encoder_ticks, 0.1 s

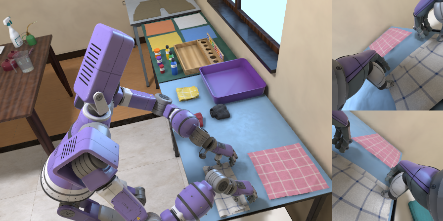R joints 59 31 -32 92 27 -66 23, 599 -191 793, 4 0 -100, 99 13 4, 33, tips 15 23 125, 21 71 125, 4 71 126, -13 71 122. L joints 80 18 -72 89 19 -73 64, 576 -10 792, 4 0 -100, -100 8 -4, 34, tips 15 -22 124, 21 -71 125, 4 -71 125, -12 -72 122. Torso joints 404. Base. Camera 367 -804 1876, -2 75 -66, 99 -9 -13
2715,2404,1685,3099,2352,1295,2310,33,15,23,125,21,71,125,4,71,126,-13,71,122,2962,2253,1231,3057,2268,1213,2771,34,15,-22,124,21,-71,125,4,-71,125,-12,-72,122,404,0,0,2048

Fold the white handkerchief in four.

2727,2418,1683,3123,2363,1282,2323,40,15,19,125,21,74,125,4,74,126,-13,74,122,2974,2258,1241,3083,2274,1189,2769,41,15,-19,124,21,-75,125,4,-75,125,-12,-75,122,405,0,0,2048
